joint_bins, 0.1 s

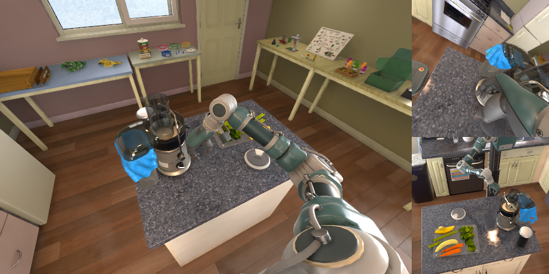R joints 34 50 -25 104 76 -89 -38, 492 -224 217, -3 -17 -98, 35 92 -17, 22, tips 15 28 124, 24 65 126, 6 66 126, -10 40 66, -22 39 60. Torso joints 914. Base. Head -28 45. Camera 125 -44 724, 62 -33 -71, -47 -88 0

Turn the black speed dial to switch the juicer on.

133 125 120 127 123 122 120 67 128 127 128 128 129 128 128 128 128 128 128 128 128 128 128 128 128 128 128 128 128
